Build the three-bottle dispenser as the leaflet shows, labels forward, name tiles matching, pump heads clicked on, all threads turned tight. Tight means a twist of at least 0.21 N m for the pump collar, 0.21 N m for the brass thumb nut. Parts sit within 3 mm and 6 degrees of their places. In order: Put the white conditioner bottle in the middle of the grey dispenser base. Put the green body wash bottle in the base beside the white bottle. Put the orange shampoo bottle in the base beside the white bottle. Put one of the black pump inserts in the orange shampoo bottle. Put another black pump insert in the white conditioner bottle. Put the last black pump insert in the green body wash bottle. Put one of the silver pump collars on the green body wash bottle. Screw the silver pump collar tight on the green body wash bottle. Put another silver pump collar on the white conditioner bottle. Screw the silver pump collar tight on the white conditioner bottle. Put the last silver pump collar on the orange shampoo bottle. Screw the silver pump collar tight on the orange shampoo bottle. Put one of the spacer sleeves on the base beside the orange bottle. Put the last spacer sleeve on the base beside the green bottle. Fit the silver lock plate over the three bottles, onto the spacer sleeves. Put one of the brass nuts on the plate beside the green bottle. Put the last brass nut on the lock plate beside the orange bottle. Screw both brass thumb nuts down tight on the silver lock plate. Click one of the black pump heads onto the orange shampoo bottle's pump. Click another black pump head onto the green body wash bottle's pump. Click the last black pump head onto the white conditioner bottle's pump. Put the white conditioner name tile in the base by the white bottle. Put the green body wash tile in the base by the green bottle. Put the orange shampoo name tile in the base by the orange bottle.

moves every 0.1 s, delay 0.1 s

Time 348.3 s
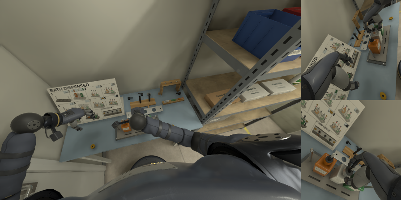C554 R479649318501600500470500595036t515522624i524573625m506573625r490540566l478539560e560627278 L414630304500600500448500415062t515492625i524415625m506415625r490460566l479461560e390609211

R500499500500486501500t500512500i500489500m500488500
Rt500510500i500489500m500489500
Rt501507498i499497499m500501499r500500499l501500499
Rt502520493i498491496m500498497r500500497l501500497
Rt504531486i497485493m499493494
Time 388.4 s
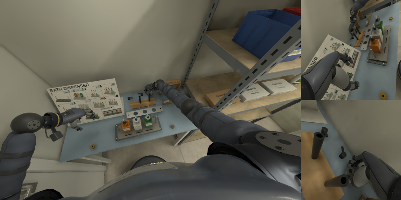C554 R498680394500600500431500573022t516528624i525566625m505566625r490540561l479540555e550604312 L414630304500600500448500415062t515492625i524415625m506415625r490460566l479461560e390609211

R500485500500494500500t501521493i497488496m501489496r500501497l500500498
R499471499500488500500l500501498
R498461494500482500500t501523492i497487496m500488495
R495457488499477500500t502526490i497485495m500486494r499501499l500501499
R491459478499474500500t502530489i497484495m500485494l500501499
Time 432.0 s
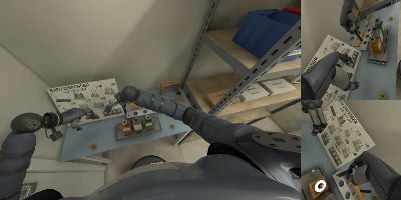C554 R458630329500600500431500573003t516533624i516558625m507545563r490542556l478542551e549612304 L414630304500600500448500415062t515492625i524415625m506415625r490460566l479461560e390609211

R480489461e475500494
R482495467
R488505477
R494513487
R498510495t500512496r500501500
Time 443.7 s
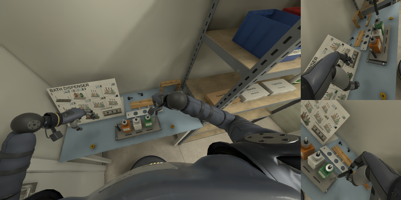C554 R511627325500600500453499588003t515533624i516557625m507545563r490543556l478542551e597608291 L414630304500600500448500415062t515492625i524415625m506415625r490460566l479461560e390609211

R500504499
hold
hold
R500500500501500501500
R500501500
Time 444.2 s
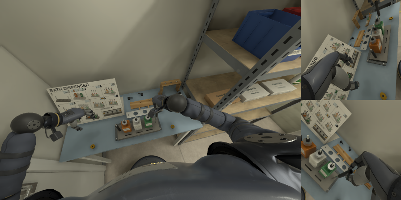C554 R511629324500600500452500588003t515533624i516557625m507545563r490543556l478542551e598608289 L414630304500600500448500415062t515492625i524415625m506415625r490460566l479461560e390609211

R500503500501500501500
R500504500
R500504500t502512496
R500504500
R500504500
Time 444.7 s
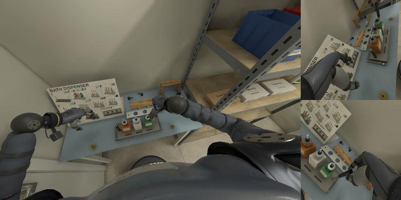C554 R511630324498600502452498588003t515533624i516557625m507545563r490543556l478542551e599609288 L414630304500600500448500415062t515492625i524415625m506415625r490460566l479461560e390609211

R500503499
R500502499
hold
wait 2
R500501500
R500503500
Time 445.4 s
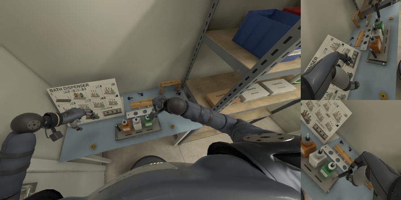C554 R511632324498600502452498588003t516533624i516558625m507545563r490543556l478542551e599609287 L414630304500600500448500415062t515492625i524415625m506415625r490460566l479461560e390609211

R500503500
R500504500501500500500
R500509500
R501516499
R501521500
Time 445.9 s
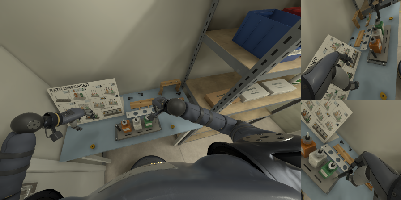C554 R511634324498600502452497588003t516533624i516558625m507545563r490543556l478542551e600609286 L414630304500600500448500415062t515492625i524415625m506415625r490460566l479461560e390609211

R500524500
R500525500
R500525499
R500524500
R500523500
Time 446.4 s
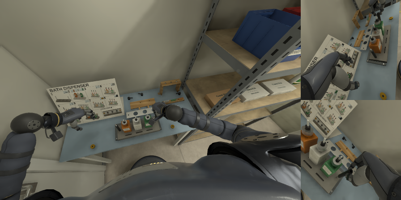C554 R511647324498600502452497588003t516533624i516558625m507545563r490543556l478542551e601611280 L414630304500600500448500415062t515492625i524415625m506415625r490460566l479461560e390609211

R500519500
R500514499
R500507500
hold
hold
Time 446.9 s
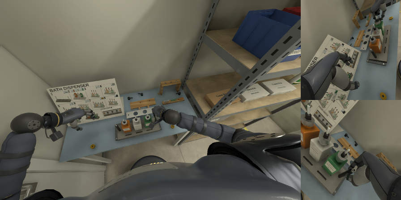C554 R511656324498600502452497588003t516533624i516558625m507545563r490543556l478542551e601613277 L414630304500600500448500415062t515492625i524415625m506415625r490460566l479461560e390609211

Rt501508498i502491497
Rt500503499i500497499
Rt500499500i500501500
Rt500498500i499502500
Rt500497500i500503500
Rt500496500i499504500
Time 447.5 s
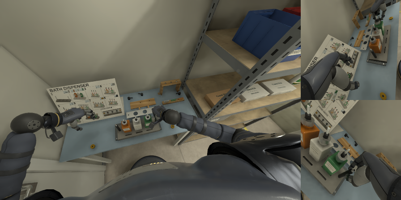C554 R511656324498600502452497588006t516531624i516559625m507545563r490543556l478542551e601613277 L414630304500600500448500415062t515492625i524415625m506415625r490460566l479461560e390609211

Rt500494500i500508500m500498503r500498504l501498503
Rt500497500m500499507l501497504
Ri500505500m500500506r500498507l500499504
Rm500500504r500500504l500499502
R500498500m500500502r500500503l500500502
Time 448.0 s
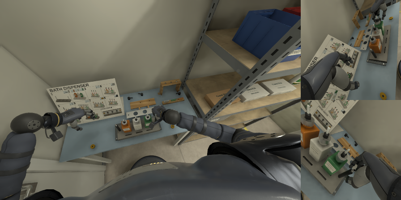C554 R511656324498600502452497588015t516526624i516568625m507544569r490541561l478540555e601613277 L414630304500600500448500415062t515492625i524415625m506415625r490460566l479461560e390609211

R500488500m500500502r500500502
R500477500m500501503r500500502l500500502e502494510
R500473500m500500502r500500502
R500476500m500500502r500500502l500500502
R500485500m500500502
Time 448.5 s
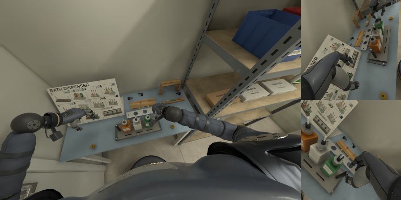C554 R511647324498600503453497588015t516526624i515568625m507544572r490541565l478540557e601611280 L414630304500600500448500415062t515492625i524415625m506415625r490460566l479461560e390609211

Rr500499501
Rl501500501
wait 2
R500499500l500499501 L500499500
Re500505503 Le498504502
Re499509505 Le496508504
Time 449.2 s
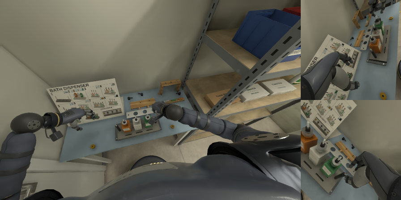C554 R511644324498600502452497588015t516526624i515568625m507544574r490540566l479539560e601610281 L414630304500600500448500415062t515492625i524415625m506415625r490460566l479461560e390609211

Re499512506 Le495511505
R500499501e498514507 Le494511506
Re497516508 Le493513507
Re497517509 Le493514508
Re497517509 Le493513509
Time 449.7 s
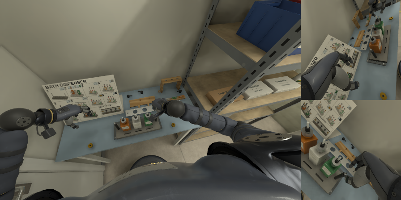C554 R511635324498600503452497588015t516526624i515568625m507544574r490540566l478539560e600608285 L414621304500600500448500415062t515492625i524415625m506415625r490460566l479461560e387606214

Re496516509 Le493512509
Re496515508 Le494511508
R500500500e496513507 Le495510507
Re497510506 L500500500e496508505
R500501500 L500501500e497505503
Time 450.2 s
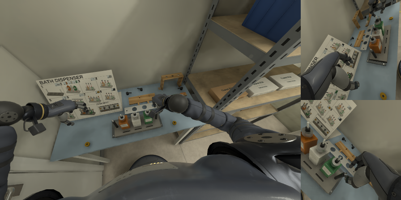C554 R511626324498600502452497588015t516526624i515568625m507544574r490540566l478539560e598608289 L414611304500600501448501415062t515492625i524415625m506415625r490460566l479461560e384603218

Le499502502
hold
hold
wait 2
R500500500t499494502i500507502m499500507r500500502
Rt499482503i500517502m498506526r500498516l501497507
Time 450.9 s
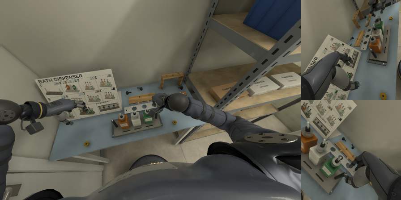C554 R511625324498600502452497588015t516526624i515568625m507544574r490540566l478539560e598608290 L414610304500600500448500415062t515492625i524415625m506415625r490460566l479461560e383603219

Rt500470500i503530500m497531545r498517545l500504530
Rt500469497i505526498m497555542r496551553l496531547
Rt500478497i505521497m497551526r497566537l492562536
Rm502535507r500546513l493560513
Rm501516500r501525499l496535496
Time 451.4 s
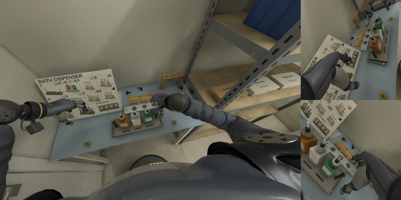C554 R511625324498600502452497588095t515490623i520603625m502596626r487592623l473580610e598608290 L414610304500600500448500415062t515492625i524415625m506415625r490460566l479461560e383603219

Rl500514494
hold
Re494510491
Re488519483
Re486521482
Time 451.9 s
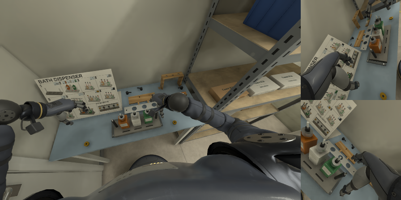C554 R511625324498600502452497588096t515488623i521606624m504606625r488606622l472604602e597610289 L414610304500600500448500415062t515492625i524415625m506415625r490460566l479461560e383603219

Re490514488
R500500500500500500500
hold
hold
hold
hold
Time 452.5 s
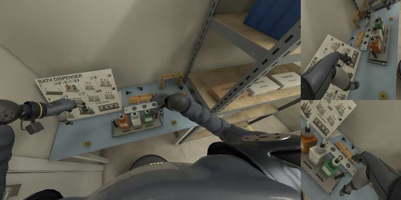C554 R511625324498600502452497588096t515488623i521606624m504606625r488606622l472604602e592615284 L414610304500600500448500415062t515492625i524415625m506415625r490460566l479461560e383603219

hold
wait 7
R499500501500498500500t500502501i500498501m500499500r500499500
R496499505500487500500t500513501i500487501m500491500r500491500l500493504
R492497510500476500500i500484501m500488500r500488500l500491505
R490497514500471500500t501513501m500488500r500488500l500491504
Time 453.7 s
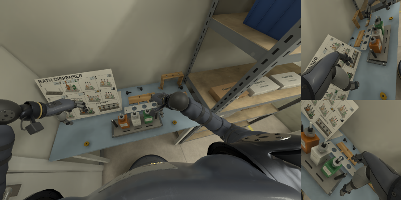C554 R510625325498600502445497584096t514491624i521602625m504604625r488604622l472603603e594614285 L414610304500600500448500415062t515492625i524415625m506415625r490460566l479461560e383603219

R489498515500470501500m500488500r500488500l501490504
R488499514500470501500t500503499i500495500m500495500r500495500
R488499514500470500500t500501498m500495500r500495500l500495502
R489499514500470500500t500499500i500496500
R489499514500471501500t501515500i500489500m500492500
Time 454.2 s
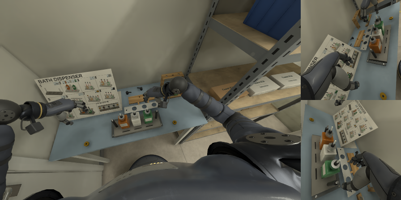C554 R504624332498600501409498541069t515504625i521587625m504589625r488589622l473589609e596605296 L414610304500600500448500415062t515492625i524415625m506415625r490460566l479461560e383603219

R488501514500471501500t500502500i500498500m500499500
R489502514500470501500t500517499i500492500m500496500e478495520
R489503513500470500500t499496499i500506500m500502500
R489505512500470500500
R490507512500471500500
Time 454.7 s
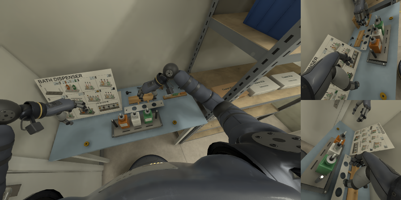C554 R498625340498600499401497486050t515516625i521579625m504584625r488587622l472589609e586601307 L414610304500600500448500415062t515492625i524415625m506415625r490460566l479461560e383603219

R491509511501471500500t500496500
R492512509501470500500
R493514508500470500500
R495515506500470500500
R496516505501471500500
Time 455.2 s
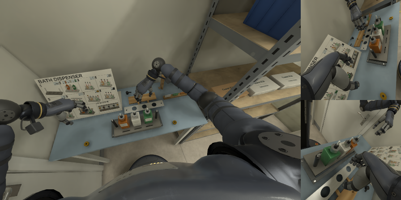C554 R493630345498600497425497434063t515508624i521586625m504586625r488587622l472589609e569596317 L414610304500600500448500415062t515492625i524415625m506415625r490460566l479461560e383603219

R497517503501471501500
R498516502501472500500
R499509501501483500500
hold
R500500500500499500500
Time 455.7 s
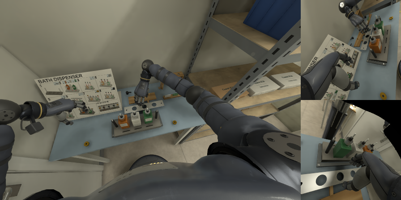C554 R491638347499600498464497407063t515508624i521586625m504586625r488587622l472589609e555592321 L414610304500600500448500415062t515492625i524415625m506415625r490460566l479461560e383603219

hold
R500500500
R500501500500499500500
R500508500500488500500e490492504
R500514500501476500500e481482510
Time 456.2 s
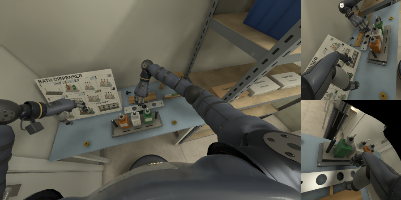C554 R491639347499600497466497406063t515508624i521586625m504586625r488587622l472589609e554592321 L414610304500600500448500415062t515492625i524415625m506415625r490460566l479461560e383603219

R499517500501471500500e476478510
R500518501500471500500e473483505
R500518501500476500500e475493500
R500517500500482500500
R500510499500490500500
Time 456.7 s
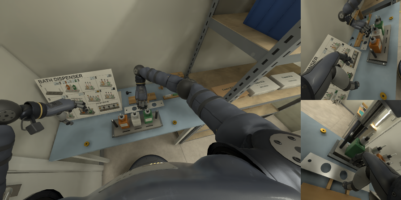C554 R491648347500600498514498401063t515508624i521586625m504586625r488587622l472589609e542584324 L414610304500600500448500415062t515492625i524415625m506415625r490460566l479461560e383603219

hold
R501500500
hold
R500501500
R500509500501499499500
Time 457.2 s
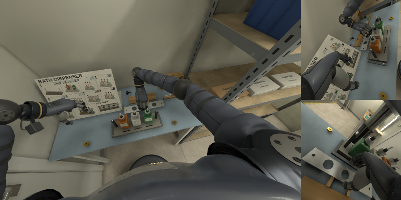C554 R491650347500600498522498403063t515508624i521586625m504586625r488587622l472589609e539584323 L414610304500600500448500415062t515492625i524415625m506415625r490460566l479461560e383603219

R501517500
R501518500
R500515500
R500509500
hold
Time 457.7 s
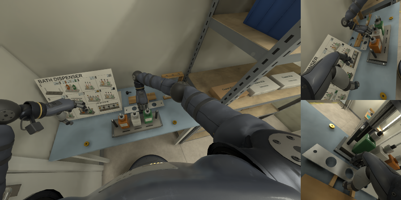C554 R492658347501600499523498403063t515508624i521586625m504586625r488587622l472589609e535586321 L414610304500600500448500415062t515492625i524415625m506415625r490460566l479461560e383603219

hold
Rt500504500i500496500m500496500r500496500l500498500
Rt500512500i500488500m500488500r500488500l500490500
Rt500512500i500488500m500488500r500488500l500490500
Rt500501500i500488500m500488500r500488500l500490499
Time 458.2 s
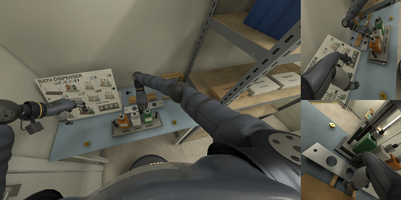C554 R492658347501600499523498403051t515513625i521579625m504579626r488580622l472582610e534586321 L414610304500600500448500415062t515492625i524415625m506415625r490460566l479461560e383603219

Rt501507499i500498499m500500499r500499500l500496499
Rt501524496i500492499m501498499r500498499
Rt503541490i500487497m501496498r500498499
Rt502540488i500482496m501491497
Rt502540488i500477495m500487497l500499500
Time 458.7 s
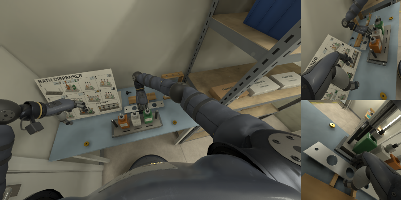C554 R492659347501600499523498403048t516515624i521578626m504578625r488578622l472576609e534586321 L414610304500600500448500415062t515492625i524415625m506415625r490460566l479461560e383603219

Rl500497500
hold
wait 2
R500497500
R500494500
R500491500
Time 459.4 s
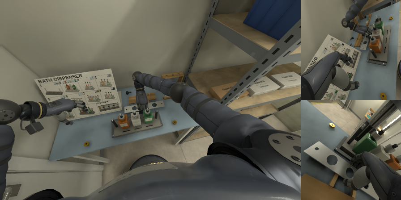C554 R492658347501600499523498403047t516515624i521578626m504578626r488578622l472573609e535586321 L414610304500600500448500415062t515492625i524415625m506415625r490460566l479461560e383603219

R500489499
R500485499t500539488
R500482500
R500479500e509488507
R500476500e509483509
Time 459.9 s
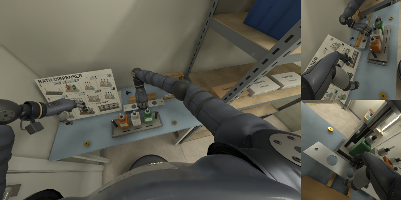C554 R491650347501600499523499403047t515515624i521578626m504578626r488578622l472573609e538585323 L414610304500600500448500415062t515492625i524415625m506415625r490460566l479461560e383603219

R500473500500499500500e509480510
R500470500e509480509
R501467500e509477509
R500464499e509472509
R499462496499499500500e508471508
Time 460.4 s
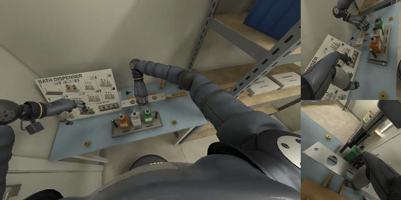C554 R492634347501600499524499403047t515515624i521578626m504578626r488578622l472573609e544574328 L414610304500600500448500415062t515492625i524415625m506415625r490460566l479461560e383603219

R497461491e507471507
R493462482500499500500e509473505
R490466472e507480504
R487476464e503491502
R486485461499499500500e502497500
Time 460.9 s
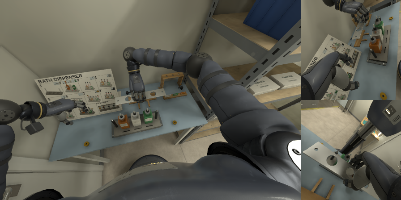C554 R488615338501600499526499403047t515515624i521578626m504578626r488578622l472573609e548559332 L414610304500600500448500415062t515492625i524415625m506415625r490460566l479461560e383603219

R486492461e497499500
R486497464
R488505469
R491513476
R496520486
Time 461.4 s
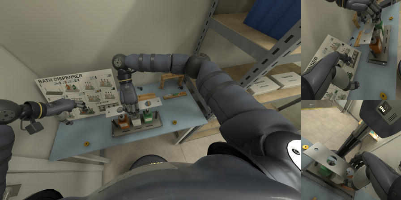C554 R481614318501600499527499404047t515515624i521578626m504578626r487578622l472573609e547560332 L414610304500600500448500415062t515492625i524415625m506415625r490460566l479461560e383603219

R499524496
R500524500
R501520501e500508498
R501511500e499501500
hold
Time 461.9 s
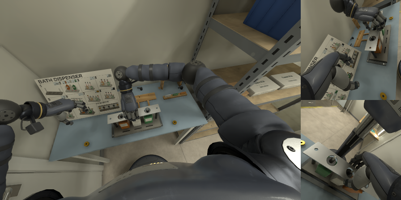C554 R480626316501600498527498404047t515515624i521578626m504578626r487578622l472573609e545567330 L414610304500600500448500415062t515492625i524415625m506415625r490460566l479461560e383603219

hold
R500499500
hold
R501500500500501501500
R501501500500502502500
R501502500
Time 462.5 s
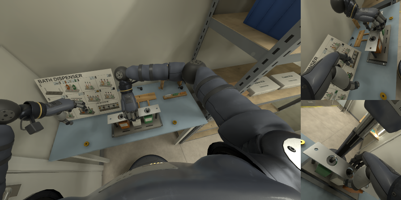C554 R480626316501600498526498404047t515515624i521578626m504578626r487578622l472573609e546566330 L414610304500600500448500415062t515492625i524415625m506415625r490460566l479461560e383603219

R501504500
R500505500
R500505500
R500504499
R500504499
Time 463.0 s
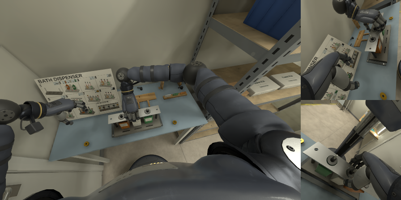C554 R480628316499600498525499403047t515515624i521578626m504578626r487578622l472573609e546568330 L414610304500600500448500415062t515492625i524415625m506415625r490460566l479461560e383603219

hold
hold
hold
R500502500
R500504500
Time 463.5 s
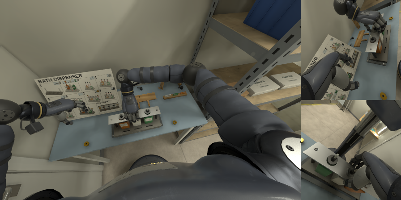C554 R480629316499600498525499403047t515515624i521578626m504578626r487578622l472573609e546568330 L414610304500600500448500415062t515492625i524415625m506415625r490460566l479461560e383603219

R500505500
R500505500
R500504500
R500504500
hold
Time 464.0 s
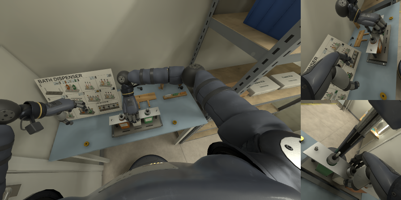C554 R480632316499600498525499403047t515515624i521578626m504578626r488578622l472573609e546570330 L414610304500600500448500415062t515492625i524415625m506415625r490460566l479461560e383603219

hold
R501501500t502530493i499483497m501490498r501496499
Rt500510498i499494499m500497499r500499500
Rt500499500i500501500m500501500r500501500l500501500
Rt500498500i501502500m500502500r500502500l500503500
Rt500497500i501503500m500503500r500504500l500504500
R500500500t500497500i500504500m500504500r500505500l500505500
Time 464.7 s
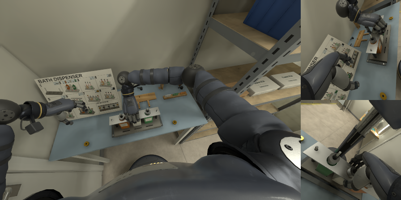C554 R480633316499600498525499403052t515512624i521580626m504580626r488580622l472575609e546570330 L414610304500600500448500415062t515492625i524415625m506415625r490460566l479461560e383603219

Rt500492500i500508500m500508500r500507500l501510501
Rt500495500i500505500m500505500r500504500l500512500
Rt500498500i500502500m500502500
hold
hold
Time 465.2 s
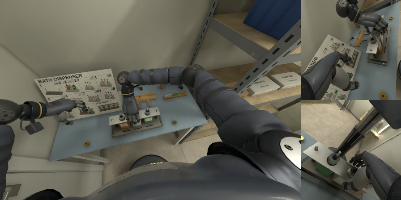C554 R480633316499600498525499403064t515507624i521586626m504586626r488586622l472588609e546570329 L414610304500600500448500415062t515492625i524415625m506415625r490460566l479461560e383603219

hold
R500498500 L500498500
R500493500e499492500 L500492500e500492499
R500485500e499483500 L500485500e501484499
R500478500t500501500e500478500 L500479499e500479500
R501474499e501478501 L501474499e498477502
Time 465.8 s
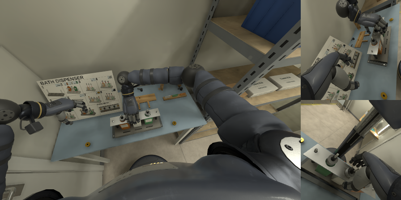C554 R480633316499600498525499403064t515507624i521586626m504586626r488586622l472588609e546571329 L414610304500600500448500415062t515492625i524415625m506415625r490460566l479461560e383604219

R501475499e501478500 L501474500e498477502
R500477500e500478500 L500477500e499478501
R500480501e499480500 L500480500e500480500
R500481500e499481500 L500481500e500481500
R500481499e500481500 L500481500e500481500
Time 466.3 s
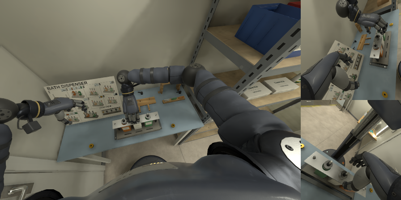C554 R480631316499600498525499403063t515508624i521586626m504586626r488586622l472588609e546570330 L414608304500600500448500415062t515492625i524415625m506415625r490460566l479461560e382603220

R500482500e499481500 L500482500e501481499
R500483500e499481499 L500483500e502481498
R500488500e499484499 L500488500e503484497
R500494500 L500494500e502492498
L501499500e500498499
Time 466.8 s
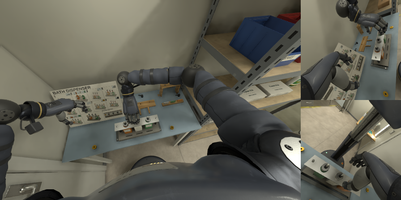C554 R480633316499600499525499403063t515508624i521586626m504586626r488586622l472588609e546571330 L413610304500600500448500415062t515492625i524415625m506415625r490460566l479461560e383604219

Le499500500
hold
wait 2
Rt500498501i500503501m500501500r500499500
Rt500492501i501510501m501506501r500484496l501492502
Rt500485500i502516500m502514501r501462478l504473497
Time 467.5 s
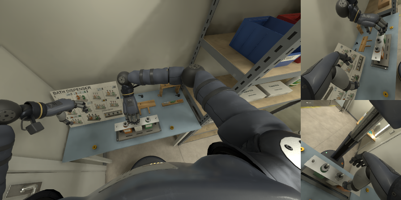C554 R480633316499600498525499403063t515508624i521587626m504586626r488586622l472588609e546570330 L414610304500600500448500415062t515492625i524415625m506415625r490460566l479461560e383603219

Rt500483498i502515498m502518499r502458458l507451475
Ri501510498m502514499r502472455l505459455
Rm501508499r501490469l503479458
Rr501498487
Rl500502492
